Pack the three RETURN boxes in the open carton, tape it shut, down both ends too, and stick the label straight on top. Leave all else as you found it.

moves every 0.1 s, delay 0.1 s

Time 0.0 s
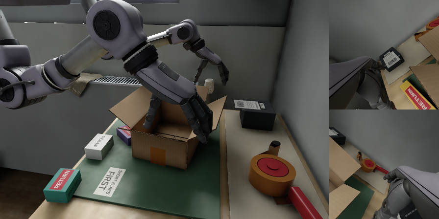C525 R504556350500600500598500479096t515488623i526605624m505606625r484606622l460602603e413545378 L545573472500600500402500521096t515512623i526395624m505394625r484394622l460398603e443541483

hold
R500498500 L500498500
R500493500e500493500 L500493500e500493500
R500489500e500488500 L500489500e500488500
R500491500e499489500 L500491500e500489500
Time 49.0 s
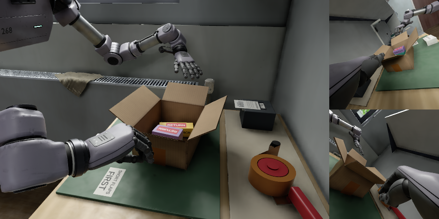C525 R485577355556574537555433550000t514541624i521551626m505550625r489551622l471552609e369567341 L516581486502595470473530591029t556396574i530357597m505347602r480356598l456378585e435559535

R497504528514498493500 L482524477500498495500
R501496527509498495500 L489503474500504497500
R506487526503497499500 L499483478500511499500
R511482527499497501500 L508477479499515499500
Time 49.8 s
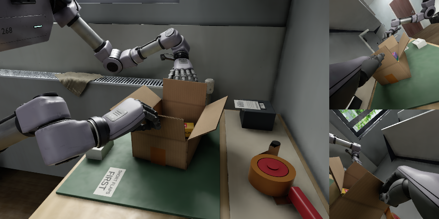C525 R488570380556565551548424544000t515541624i521550625m505550625r489551622l471552609e374576359 L514582468500594465501535594028t556396574i530357597m505349604r480356598l456378585e438564520

R510497532497496503500 L511503472498517500500
R509504530498496503500 L508507470498516501500m500498498
R508511529498496502500 L506511467498515501500m500498498
R503517526497497502500t501505498 L502514466499511500500m500498498
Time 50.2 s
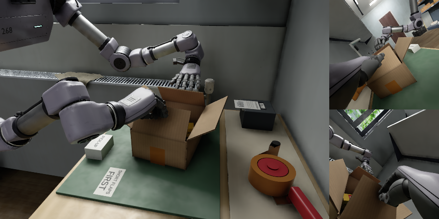C525 R492570393550570552549428550000t514540624i521550625m505550625r489551622l471552609e384578374 L518584455490592462523539589029t556396574i530356597m505347602r480356598l456378585e451558504

R497520523497497503500i500499499 L498514466501507500500
R490524521497496503500t502512495i499494497m500497498 L494515466
R487525517498496502500t503521491i499488495m500494497 L493515466501501499500
R491517509499498502500t504525488i499485493m500492496 L492514468i500501501m500501501
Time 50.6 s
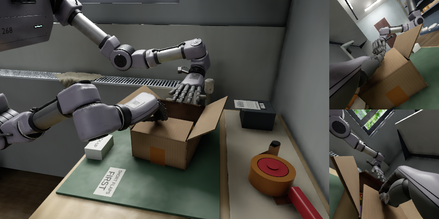C525 R491579402545573551548432555000t514544623i521552625m505550625r489551622l471552609e386579386 L517590440486592462532540586030t556396574i530356596m505345600r480355597l456378585e455553490

R496507503t503517492i499488495m500494497 L491514468500500500500m500501501
Rt502507496i499493497m500496498 L490514468499500501500m500501501
Rt501498500i500498499m500499499 L490515469498500501500t501500500
Rt501498500i500499500m500499500 L491518475495500502500
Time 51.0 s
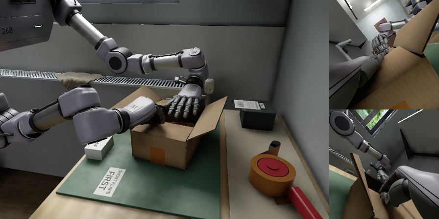C525 R489582404543574551548433556000t514545622i521552625m505551626r489551622l471552609e384579389 L513595428485591461532541585029t556396574i530357597m505346601r480355598l456378585e453554481

L492519481491500503500t499500500
Rt501502499i500496499m500498499 L495513489
Rt502513494i499490496m500495497 L497506496497499500500
Rt503523489i499486493m500493496 Lt499499501
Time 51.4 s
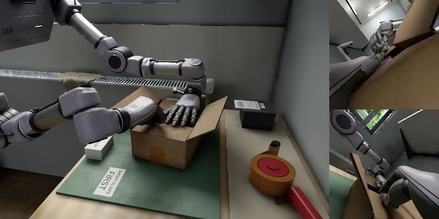C525 R489582404543574551548433556000t514543622i521552626m505551625r489551622l471552609e384579389 L511600420484587454530549582029t555396574i530357597m505346602r480355598l456378585e453552477

Rt502516492i499490495m500495497 Lt498499501
Rt501507497i500495498m500498499 Lt499499501
Rt501497500i500500501m500500501
Rt500496501 Lt501500500
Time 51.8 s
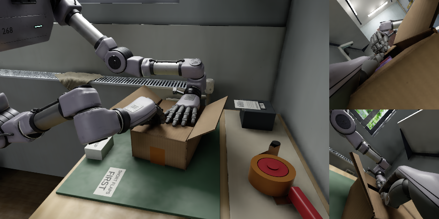C525 R489582404543574551548433556000t514545621i521552625m505551625r489551622l471552609e384579389 L511600420484587454530549582029t554396575i530356596m505346601r480355597l456378585e453553478

R498500499
R497500499t500502500i500497499m500499499
Rt501512495i499492496m500496497 Lt499499500i500501501
Rt502517492i499490495m500495497 Lt497499500
